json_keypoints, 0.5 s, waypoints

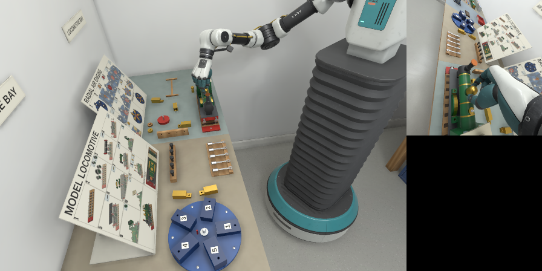R 493 -422 988, 2 0 -100, 86 50 2, 7, tips 15 32 124, 15 65 125, 6 44 67, -9 40 59, -20 38 54. Base. Camera 1020 343 1553, -40 -62 -67, -80 59 -8
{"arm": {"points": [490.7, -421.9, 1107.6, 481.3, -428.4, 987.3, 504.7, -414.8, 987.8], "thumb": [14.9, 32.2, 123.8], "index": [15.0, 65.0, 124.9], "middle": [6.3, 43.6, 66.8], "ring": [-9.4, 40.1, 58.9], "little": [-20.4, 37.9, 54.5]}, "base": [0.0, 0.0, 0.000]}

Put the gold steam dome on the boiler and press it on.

{"arm": {"points": [489.1, -423.3, 1095.2, 481.8, -427.7, 975.1, 499.1, -417.7, 975.4], "thumb": [19.0, 61.1, 111.8], "index": [19.9, 35.4, 112.1], "middle": [6.3, 43.7, 66.8], "ring": [-9.5, 40.3, 58.4], "little": [-19.9, 37.8, 54.7]}, "base": [-0.2, 0.1, 0.000]}
